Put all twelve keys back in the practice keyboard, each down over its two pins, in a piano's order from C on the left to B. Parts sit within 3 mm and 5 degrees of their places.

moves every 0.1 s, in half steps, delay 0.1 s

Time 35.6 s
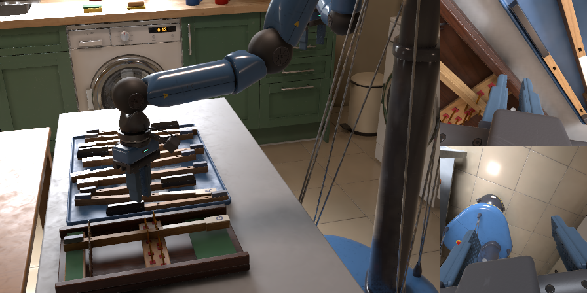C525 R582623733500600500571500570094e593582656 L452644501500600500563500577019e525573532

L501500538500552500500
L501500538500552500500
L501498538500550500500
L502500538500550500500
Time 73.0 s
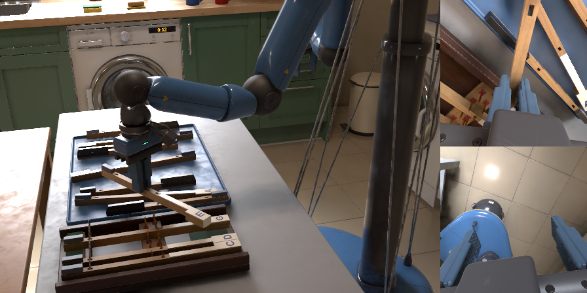C525 R579653748500600500571500570094e589612671 L452642504500600501562499578013e520602542

L502498437498448501500
L504500436500448500500
L503498435500448500500
L502498433499450498500
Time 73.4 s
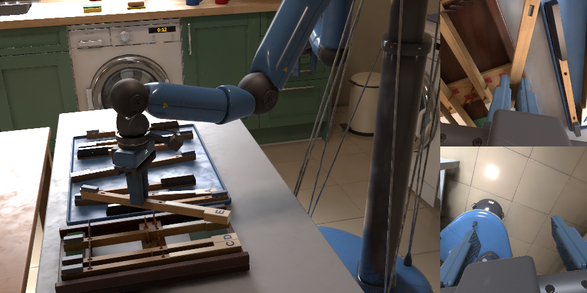C525 R579653748500600500571500570094e589612671 L452642488500600500521500598013e517597533

L503498430499450498500
L504498432500452500500
L502500437498460501500
L501502444498472501500
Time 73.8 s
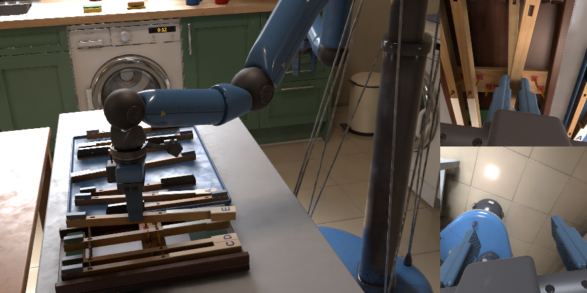C525 R579653748500600500571500570094e589612671 L453642474500600500488500599013e514593526

L501504456500482500500
L502508471
L502506483
hold
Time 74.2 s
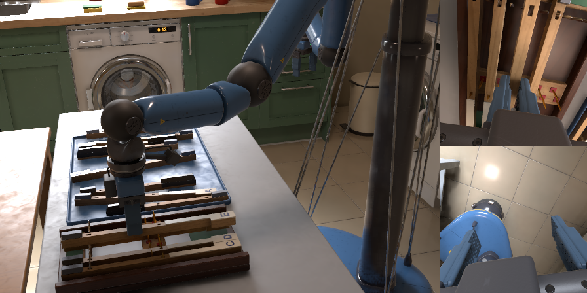C525 R579652748500600500571500570094e589612671 L453644466500600500477500597013e512588520

hold
L501500502
hold
hold
L498504501
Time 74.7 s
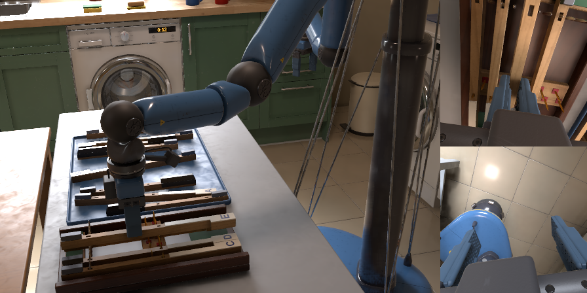C525 R579653748500600500571500570094e589612671 L453644465500600500477500597013e512587519

L498506501
L499508498
L500510500
L500512500
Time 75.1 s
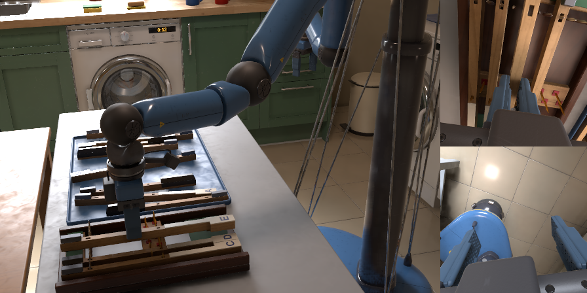C525 R579653748500600500571500570094e589612671 L453646465500600500477500597013e512587519

L500516500
L501518502
L501518502
L501516502
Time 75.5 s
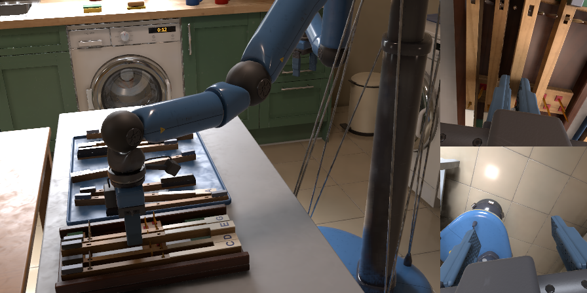C525 R579652748500600500571500570094e589612671 L453650465500600500477500597013e512587519

L501512502
L500508500500500500500
L498504501
hold
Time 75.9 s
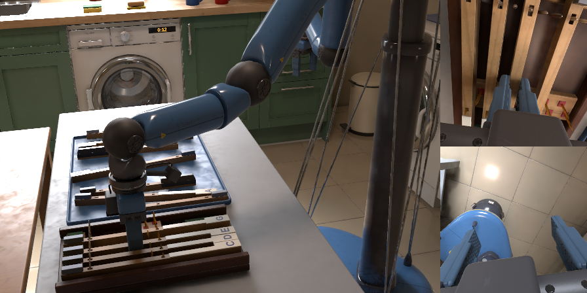C525 R579652748500600500571500570094e589612671 L453652465500600500477500597013e512587519

hold
L501502502500500500510
L501502502500500500506
hold
hold
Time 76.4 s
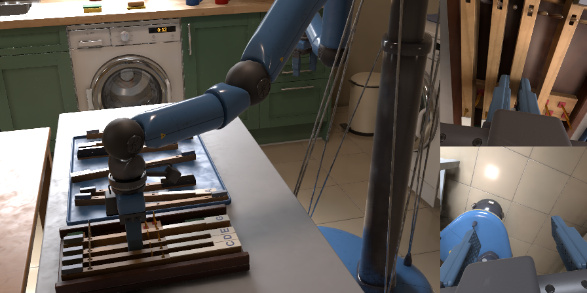C525 R579653748500600500571500570094e589612671 L453653466500600500477500597023e511587519

hold
hold
L500488500
L500472500
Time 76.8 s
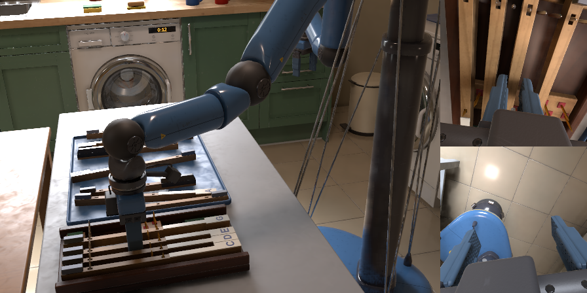C525 R579653748500600500571500570094e589612671 L453653466500600500477500597019e512587519

L500466512500504500500
L498470533500508500500
L493478558500520500500
L492486577500536500500
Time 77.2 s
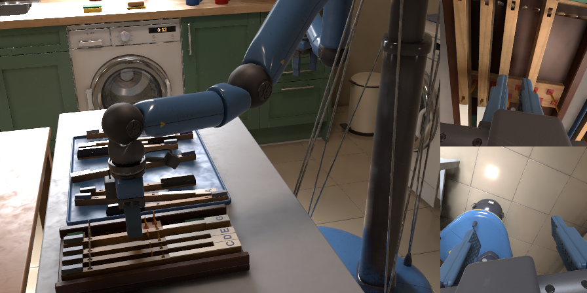C525 R579652748500600500571500570094e589612671 L452646470500600500482500598019e513589522

L492492589500546500500
L493498591500550500500
L493500586502552499500
L493500583502554499500
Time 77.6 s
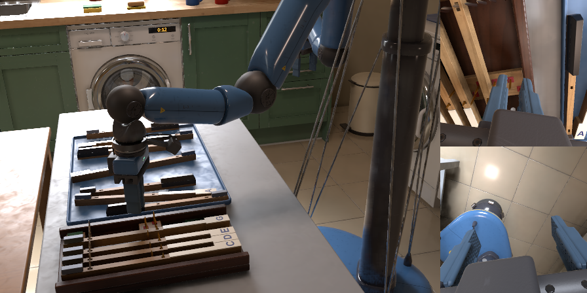C525 R579653748500600500571500570094e589612671 L451645490500600499518501598019e516597533

L493500579500552500500
L492500577500552500500
L493502575502552499500
L495504574502552499500
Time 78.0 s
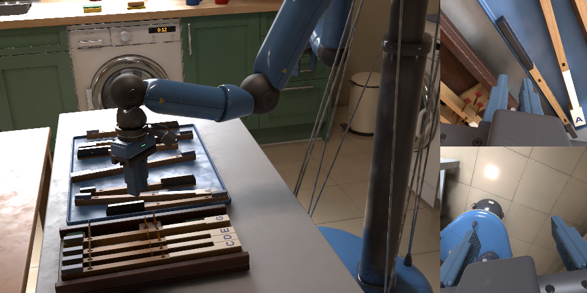C525 R579653748500600500571500570094e589612671 L449645510500600500560500580019e520602544

L492508573500552500500
L494512572500552500500
L493516570500552500500
L495518569502552499500
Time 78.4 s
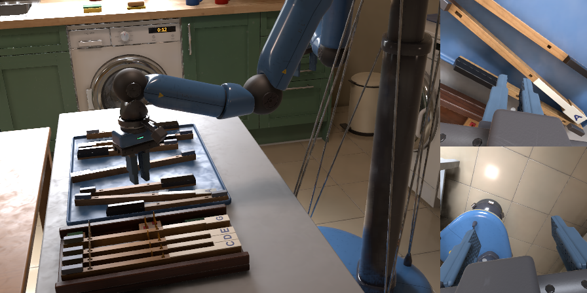C525 R579653748500600500571500570094e589612671 L447647526500600499587500550019e522604550

L495516569502552499500
L495514569500552500500
L495510569501554502500
L493504570501554502500
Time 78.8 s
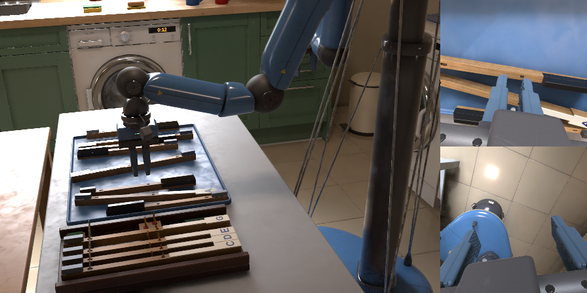C525 R579653748500600500571500570094e589612671 L446650540500600499599500516019e523605555

L493502570500552500500
L495502569502552499500
L495502569502552499500
L494502572500552500500
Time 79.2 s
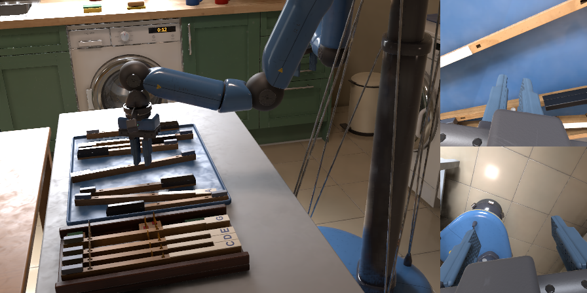C525 R579653748500600500571500570094e589612671 L445651557500600500595500470019e523605561

L492500573500552500500
L493500575500552500500
L494498576501552502500
L493498579503552501500
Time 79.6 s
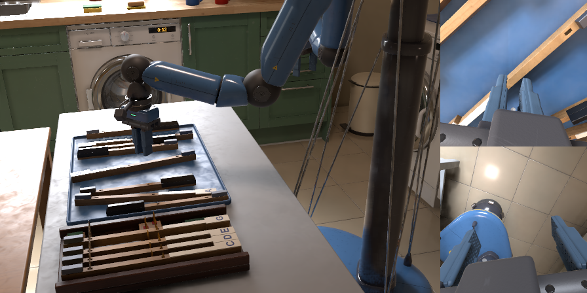C525 R579653748500600500571500570094e589612671 L443651574500600499576500434019e522605566

L492500582502552499500
L493500583500552500500
L492500584500550500500
L492500584500548500500
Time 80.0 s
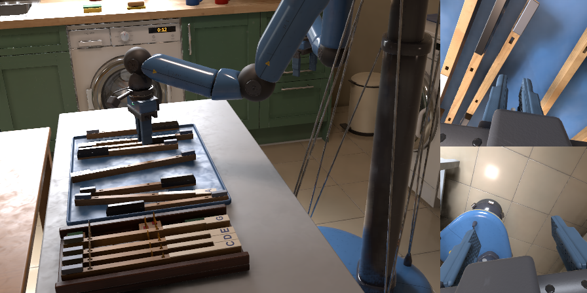C525 R579653748500600500571500570094e589612671 L442651593500600499544500410019e518602573

L493500579500540500500
L495502569502528499500
L495502553503516501500
L498504533
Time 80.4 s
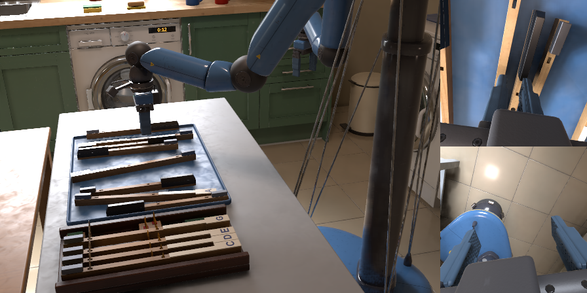C525 R579653748500600500571500570094e589612671 L440652608500600500522500402019e514599579

L498504517500502500500
L499502507
hold
hold
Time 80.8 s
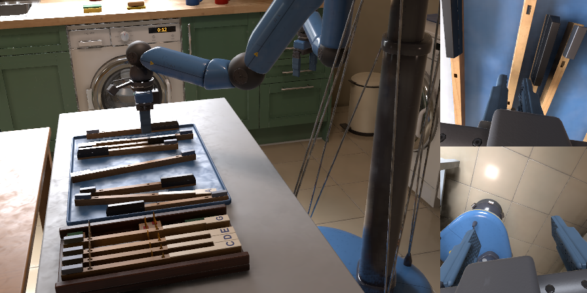C525 R579653748500600500571500570094e589612671 L440652610500600500521500402019e514599580

L501504497
L501510497
L502514499
L502518499
L500520500
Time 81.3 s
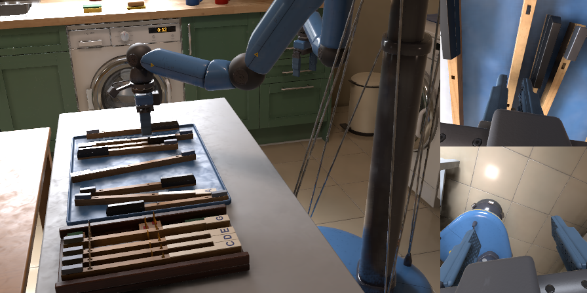C525 R579653748500600500571500570094e589612671 L440654610500600500521500402019e514599580

L500516500
L500510500
L500506500
L500504500
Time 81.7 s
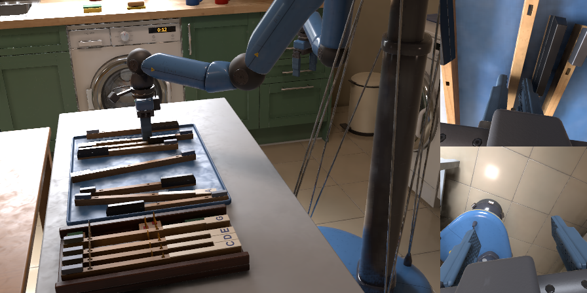C525 R579653748500600500571500570094e589612671 L440658610500600500521500402019e514599580

hold
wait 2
L502498499500500500482
hold
hold
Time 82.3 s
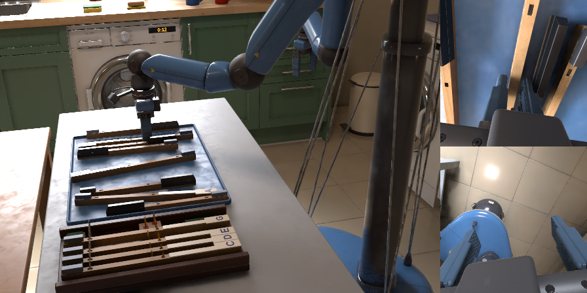C525 R579653748500600500571500570094e589612671 L440659610500600500521500402019e514599580

L500500500
hold
hold
L500492500
L500478500
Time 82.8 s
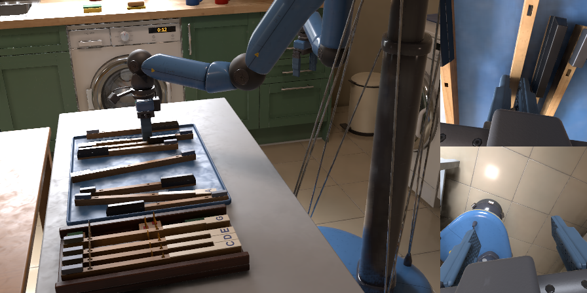C525 R579653748500600500571500570094e589612671 L440658610500600500521500402012e514599580

L500464500
L500456500
L501462486500496500500
L502476462500490500500
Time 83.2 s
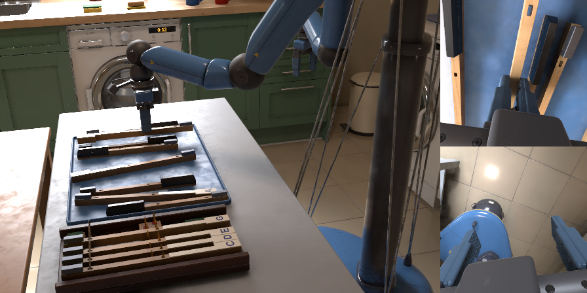C525 R579653748500600500571500570094e589612671 L440650609500600500522500402012e514599580

L506490440500478500500
L508494423500462500500
L507496414500454500500
L507498414500450500500
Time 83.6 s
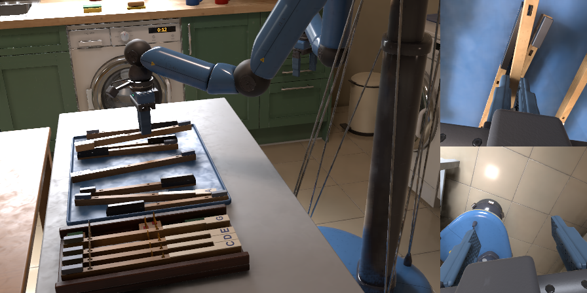C525 R579653748500600500571500570094e589612671 L442648593500600500546500411012e518602573

L508500416498448501500
L506498419498448501500
L506494424500448500500
L507488425500448500500
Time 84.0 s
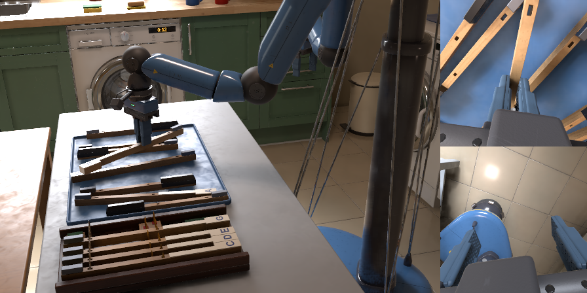C525 R579653748500600500571500570094e589612671 L443648575500600501578501437012e521604566

L507484425499448498500
L506480428499448498500
L505478431498448501500
L505480431498448501500
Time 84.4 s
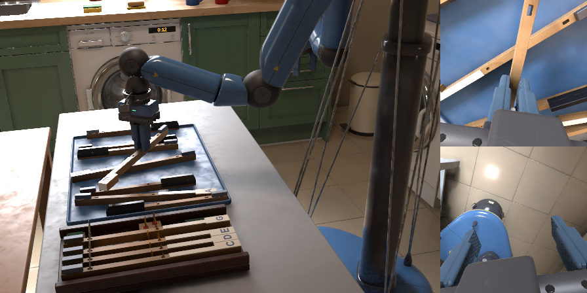C525 R579653748500600500571500570094e589612671 L444644559500600500596500473012e522605561

L507486430500448500500
L506492433500448500500
L506496433499448498500
L506498433497448499500
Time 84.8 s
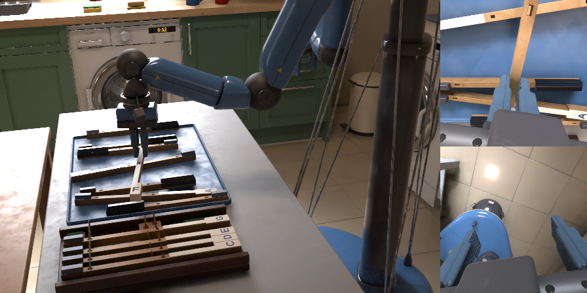C525 R579653748500600500571500570094e589612671 L446642543500600501599500514012e522604556

L506500433498448501500
L506500433500450500500
L506498433500450500500
L505498431498448501500
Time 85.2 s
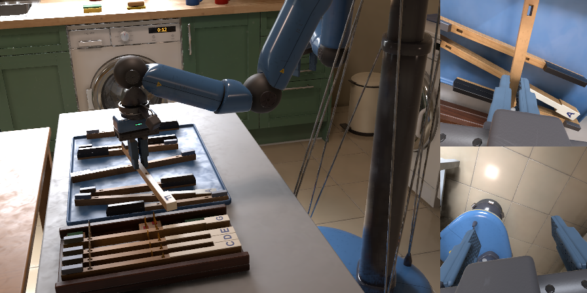C525 R579653748500600500571500570094e589612671 L447642528500600501586500552012e521604551

L505498431498448501500
L505498431500448500500
L507498430499448498500
L506498428499448498500
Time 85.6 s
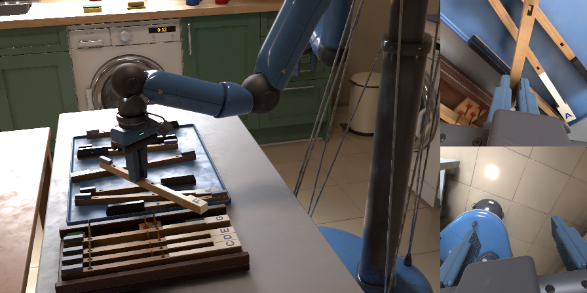C525 R579653748500600500571500570094e589612671 L448642513500600500558500582012e519602544

L507500425500448500500
L508498423498448501500
L507498421498448501500
L507498417500448500500
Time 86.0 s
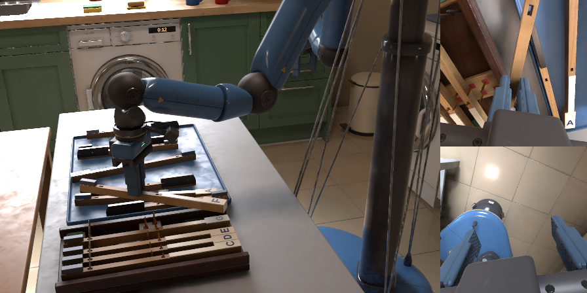C525 R579653748500600500571500570094e589612671 L450642495500600500520500598012e517598537

L507498417500450500500
L508500418500454500500
L509502424499462498500
L507502434497472499500
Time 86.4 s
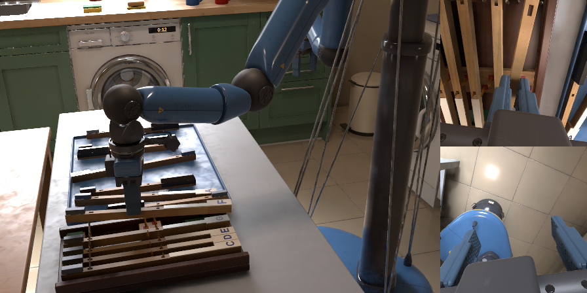C525 R579653748500600500571500570094e589612671 L451642477500600501485499599012e514592526

L504504450498482501500
L502506467
L502506483
hold
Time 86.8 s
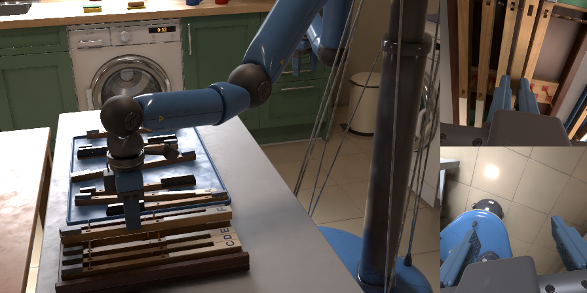C525 R579652748500600500571500570094e589612671 L452644469500600500477500597012e512589522

hold
L500498500
hold
L500500500
L499502498
L499506498
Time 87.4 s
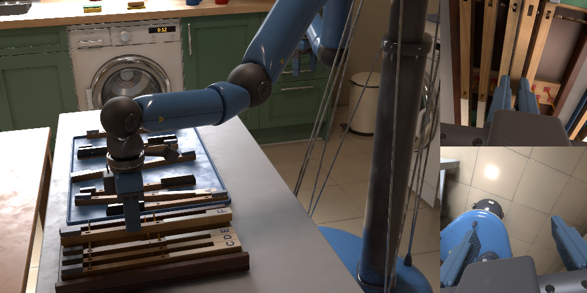C525 R579653748500600500571500570094e589612671 L452644469500600500477500597012e512589522

L499508498
L500508500
L500508500
L501512502
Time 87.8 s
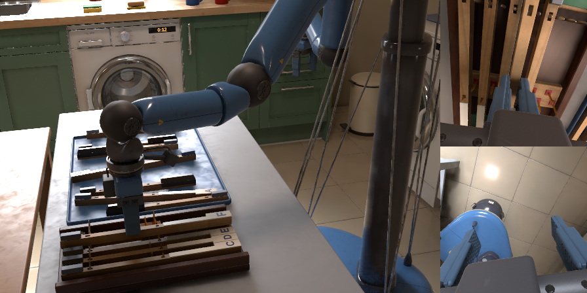C525 R579653748500600500571500570094e589612671 L452646469500600500477500597012e512589521

L501516502
L501516502
L500514500
L500510500
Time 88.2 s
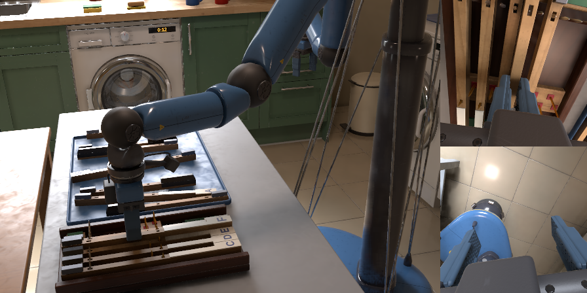C525 R579652748500600500571500570094e589612671 L452649469500600500477500597012e512589522

L500506500
hold
L501500502
hold
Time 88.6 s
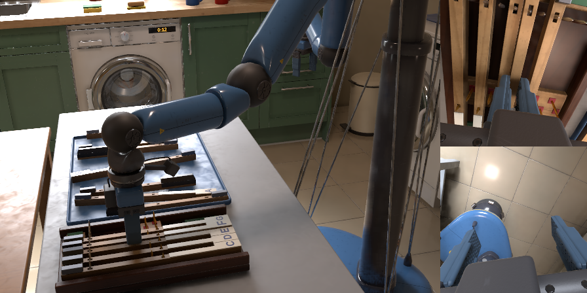C525 R579652748500600500571500570094e589612671 L452651469500600500477500597012e512589521

hold
L500500500502500499510
L500500500502500499507
hold
hold
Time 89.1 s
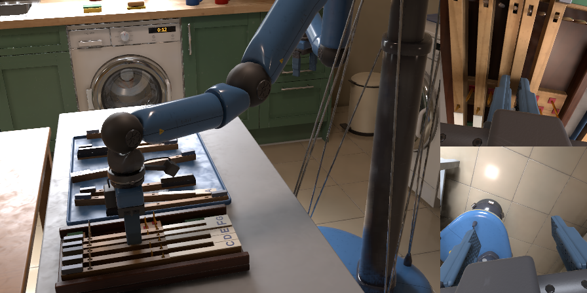C525 R579653748500600500571500570094e589612671 L452651469500600500477500597021e512588521

L500496500
L500482500
L500468504
L497472524
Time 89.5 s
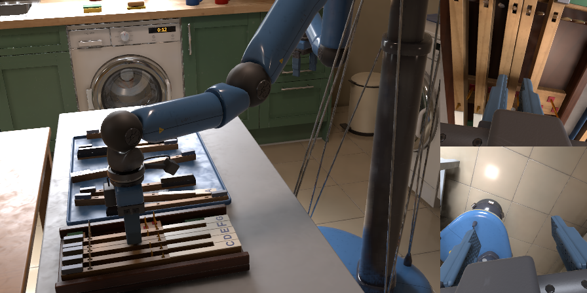C525 R579653748500600500571500570094e589612671 L452648469500600500477500597019e512588521

L492484548500502500500
L488492573500506500500
L486494590500508500500
L483498598500510500500
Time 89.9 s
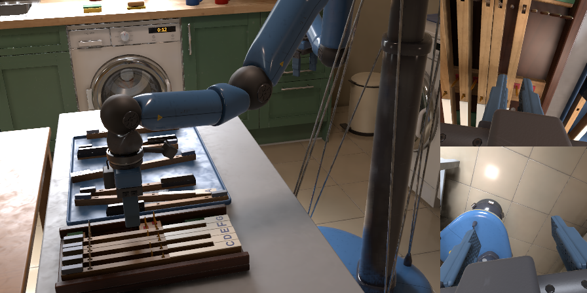C525 R579652748500600500571500570094e589612671 L450645481500600500480500598019e514594530

L482498601500510500500
L483500603500510500500
L483502603500510500500
L485506597502508499500
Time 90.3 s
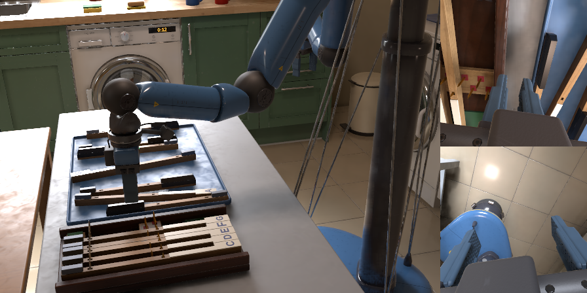C525 R579653748500600500571500570094e589612671 L446645504500600499488501599019e517600542

L485514588502508499500
L488524570
L491530550500502500500
L493526529
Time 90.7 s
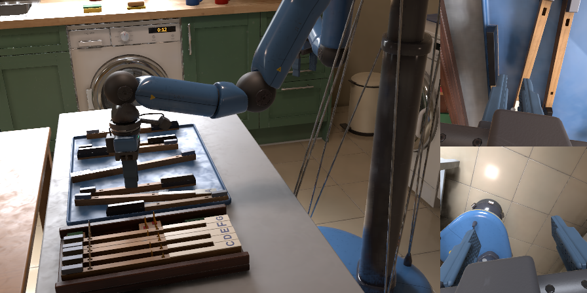C525 R579653748500600500571500570094e589612671 L443649522500600500492501600019e518602548

L499520514
L500512504
hold
hold
